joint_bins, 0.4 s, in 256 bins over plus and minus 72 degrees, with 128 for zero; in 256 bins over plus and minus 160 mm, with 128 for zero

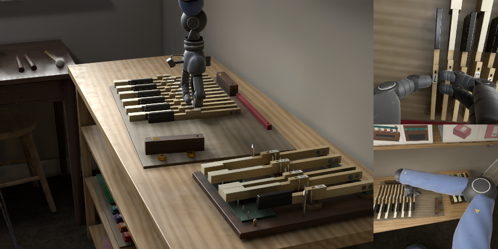R joints 103 32 -116 99 -70 7 71, 790 -177 54, 0 0 -100, 9 100 0, 15, tips 0 -19 159, 15 17 160, -15 18 161. Torso joints 678. Base. Camera 173 -1884 714, 30 88 -37, 94 -33 -1

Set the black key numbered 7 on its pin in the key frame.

127 128 128 127 129 127 128 24 128 128 128 128 128 128 128 128 128 128 128 128 128
